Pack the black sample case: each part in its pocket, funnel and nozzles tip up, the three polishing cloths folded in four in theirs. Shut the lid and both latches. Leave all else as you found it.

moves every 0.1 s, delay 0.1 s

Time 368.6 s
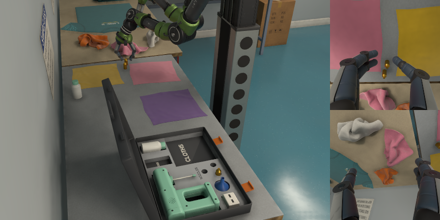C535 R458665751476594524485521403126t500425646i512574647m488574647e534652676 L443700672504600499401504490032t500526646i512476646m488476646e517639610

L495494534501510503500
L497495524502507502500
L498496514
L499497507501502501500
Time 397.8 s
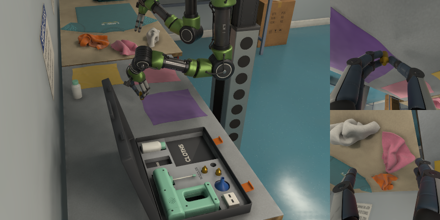C535 R459679751476594524485521403126t500425646i512574647m488574647e534667676 L471706579515598514418504557010t500515645i512487646m488489647e560667576

L529494438497485498500
L530494438497484499500
L532494438497484499500
L533493439497484499500
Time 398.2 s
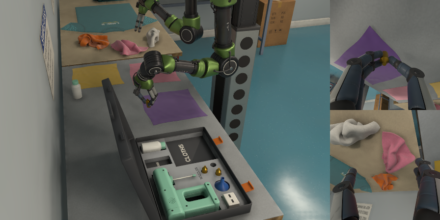C535 R459679751476594524485521403126t500425646i512574647m488574647e534667676 L480704559513598515410506542010t500515645i512487646m488489647e564666581

L534493440496484499500
L535493441496484500500
L536494441496483500500
L537494441496483500500
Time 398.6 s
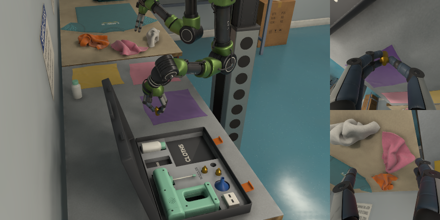C535 R459679751476594524485521403126t500425646i512574647m488574647e534667676 L491702541511598514403507525010t500515645i512487646m488489647e562665586

L538494442495483500500
L540495443495483500500
L541495443495483500500
L542496444495484500500
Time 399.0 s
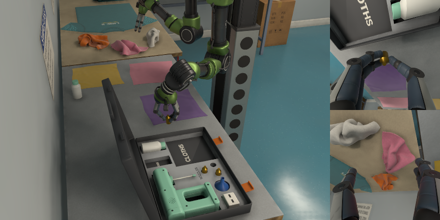C535 R459679751476594524485521403126t500425646i512574647m488574647e534667676 L503700523507599512400506506010t500515645i512487646m488489647e557666588

L543496445495484500500
L544497446495484500500
L545498446495484501500
L546498447495483501500
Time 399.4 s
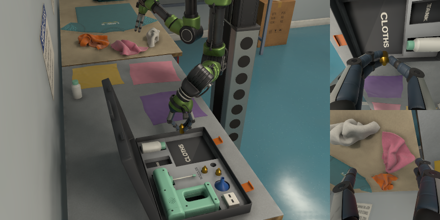C535 R459679751476594524485521403126t500425646i512574647m488574647e534667676 L517699506504600509401506488010t500515645i512487646m488489647e552667584

L547499448495484501500
L546499450495484501500
L544501454495486501500
L539504460495488501500
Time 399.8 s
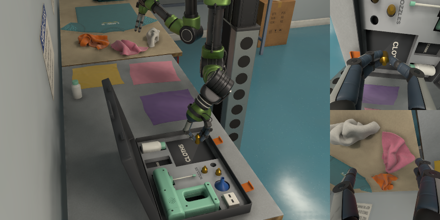C535 R459679751476594524485521403126t500425646i512574647m488574647e534667676 L531699490501600505405503470010t500515645i512487646m488489647e550667576

L533507466496490501500
L526511473496492500500
L519515480497494500500
L512517487
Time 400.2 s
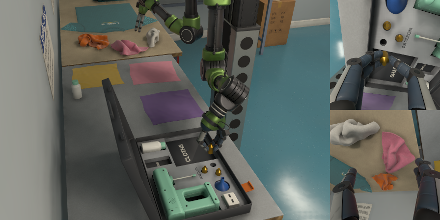C535 R459679751476594524485521403126t500425646i512574647m488574647e534667676 L541701479500600501408500460010t500515645i512487646m488489647e550667569

L508518492
L504517495
L503514497500500500500
L502510498
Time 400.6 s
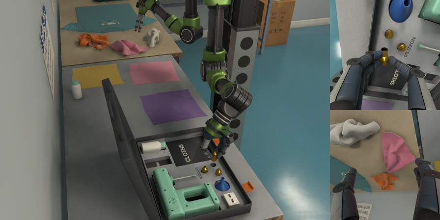C535 R459679751476594524485521403126t500425646i512574647m488574647e534667676 L544707476500600500409500458010t500515645i512487646m488489647e550667568

L502507499
hold
hold
L500500500
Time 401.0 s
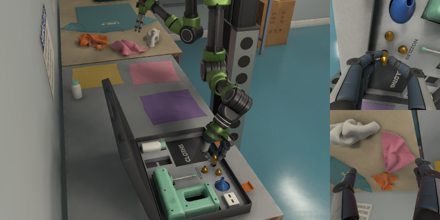C535 R459679751476594524485521403126t500425646i512574647m488574647e534667676 L544710476500600500409500458010t500515645i512487646m488489647e550667568

hold
Lm500509497
hold
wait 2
L501499501
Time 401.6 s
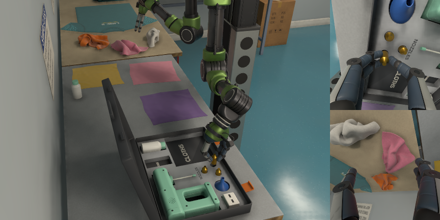C535 R459679751476594524485521403126t500425646i512574647m488574647e534667676 L544710475500600500409500458010t500515645i512487646m488489647e550667567

L500499502
hold
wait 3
L501501501
L501502501
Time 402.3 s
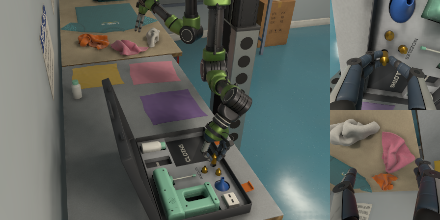C535 R459679751476594524485521403126t500425646i512574647m488574647e534667676 L544710476500600500409500458010t500515645i512487646m488489647e550667568

L501504502
L500505502
L500506502
L500507502
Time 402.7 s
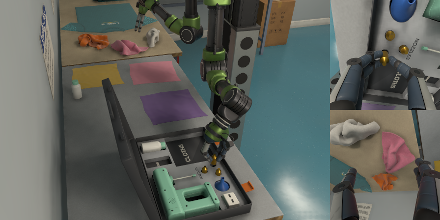C535 R459679751476594524485521403126t500425646i512574647m488574647e534667676 L544711476500600500409500458010t500515645i512487646m488489647e550667568

L500507501
L500508501
L501508501
L501507501
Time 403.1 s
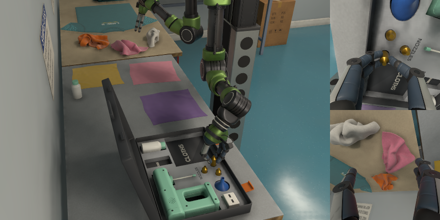C535 R459679751476594524485521403126t500425646i512574647m488574647e534667676 L544713477500600500409500458010t500515645i512487646m488489647e550667569

L501506500
hold
L500503500
hold
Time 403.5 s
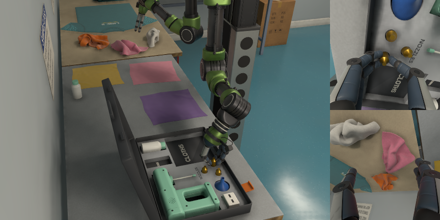C535 R459679751476594524485521403126t500425646i512574647m488574647e534667676 L544715477500600500409500458010t500515645i512487646m488489647e550667569

hold
hold
Lt500495499i500505499m500505498
Lt500499500i500501500m500501500
Lt500501500i500498500m500498500
